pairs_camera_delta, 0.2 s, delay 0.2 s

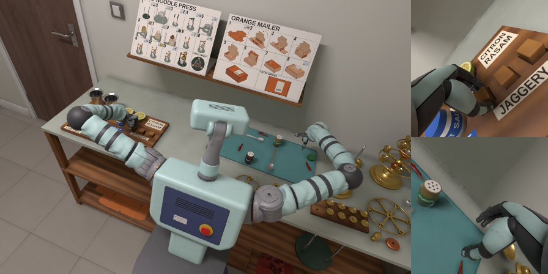R 508 36 1382, -9 71 70, 36 -63 68, 53, tips 12 7 104, 18 72 106, 3 72 105. L -391 -51 1453, -9 71 70, -37 63 -68, 27, tips 13 -20 105, 18 -60 106, 3 -60 105. Base. Camera 1056, 9 -71 -70

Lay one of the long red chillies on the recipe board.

R: position x=+0 y=+0 z=+0 grip=+1 thumb thumb_x=+0 thumb_y=+0 thumb_z=+0 middle middle_x=+0 middle_y=+0 middle_z=+0 | L: position x=+15 y=-16 z=-19 rotation rx=-0.2 ry=+1.0 rz=+1.0 grip=+10 thumb thumb_x=+0 thumb_y=+6 thumb_z=+0 index index_x=+0 index_y=-5 index_z=+0 middle middle_x=+0 middle_y=-5 middle_z=+0 | base forward=+0 left=+0 turn_left=+0.0
